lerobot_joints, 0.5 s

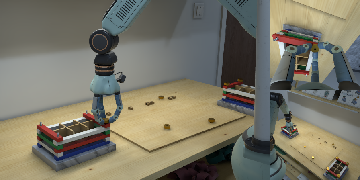R joints -30 37 100 -4 38 -130, 436 261 111, 0 0 -100, -96 29 0, 19, tips 0 -18 146, 16 8 146, -15 9 146. Torso joints 308. Base. Camera -402 884 514, 71 -64 -28, -66 -75 1
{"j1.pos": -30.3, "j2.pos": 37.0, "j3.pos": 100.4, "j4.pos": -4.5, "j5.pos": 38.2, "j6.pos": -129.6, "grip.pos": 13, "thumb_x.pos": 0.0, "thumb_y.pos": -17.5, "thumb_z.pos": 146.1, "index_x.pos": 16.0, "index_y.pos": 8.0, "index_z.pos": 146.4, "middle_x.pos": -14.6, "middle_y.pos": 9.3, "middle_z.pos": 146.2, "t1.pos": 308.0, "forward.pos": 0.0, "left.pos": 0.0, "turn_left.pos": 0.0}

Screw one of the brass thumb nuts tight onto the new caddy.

{"j1.pos": -30.2, "j2.pos": 37.1, "j3.pos": 100.1, "j4.pos": -4.4, "j5.pos": 38.5, "j6.pos": -63.4, "grip.pos": 3, "thumb_x.pos": 0.0, "thumb_y.pos": 0.5, "thumb_z.pos": 136.1, "index_x.pos": -7.9, "index_y.pos": -3.8, "index_z.pos": 131.6, "middle_x.pos": 7.3, "middle_y.pos": -5.9, "middle_z.pos": 131.2, "t1.pos": 308.1, "forward.pos": 0.0, "left.pos": 0.0, "turn_left.pos": 0.0}
